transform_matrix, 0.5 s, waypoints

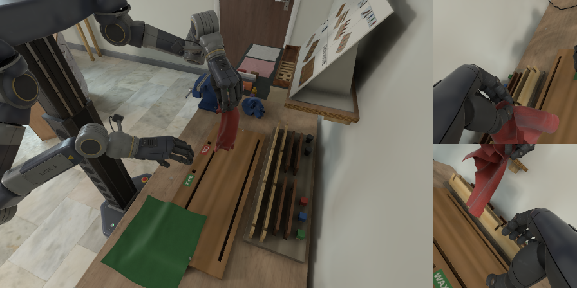R 464 -110 203, 35 23 -91, 77 48 42, 65, tips 15 7 125, 21 86 125, 4 87 125, -13 86 122, -27 88 109. L 555 46 320, 13 -12 -98, -74 65 -18, 0, tips 16 -46 121, 21 -59 125, 4 -60 124, -13 -57 121, -27 -59 109. Base. Camera 715 -454 720, -23 64 -74, 94 35 1
right matrix: -0.530 0.773 0.350 0.464 0.848 0.477 0.231 -0.110 0.012 0.420 -0.908 0.203; gripper: 0.065; thumb: 0.015 0.007 0.125; index: 0.021 0.086 0.125; middle: 0.004 0.087 0.125; ring: -0.013 0.086 0.122; little: -0.027 0.088 0.109
left matrix: -0.661 -0.739 0.132 0.555 -0.751 0.651 -0.115 0.046 -0.001 -0.176 -0.984 0.320; gripper: 0.000; thumb: 0.016 -0.046 0.121; index: 0.021 -0.059 0.125; middle: 0.004 -0.060 0.124; ring: -0.013 -0.057 0.121; little: -0.027 -0.059 0.109
base: 0.000 0.000 0.000

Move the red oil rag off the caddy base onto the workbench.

right matrix: -0.570 0.679 0.463 0.459 0.822 0.471 0.321 -0.096 0.000 0.563 -0.826 0.217; gripper: 0.060; thumb: 0.015 0.009 0.125; index: 0.021 0.084 0.125; middle: 0.004 0.085 0.125; ring: -0.013 0.085 0.122; little: -0.027 0.087 0.109
left matrix: -0.436 -0.886 0.160 0.559 -0.900 0.429 -0.075 0.052 -0.002 -0.177 -0.984 0.323; thumb: 0.017 -0.055 0.117; index: 0.021 -0.051 0.121; middle: 0.004 -0.059 0.124; little: -0.027 -0.058 0.109
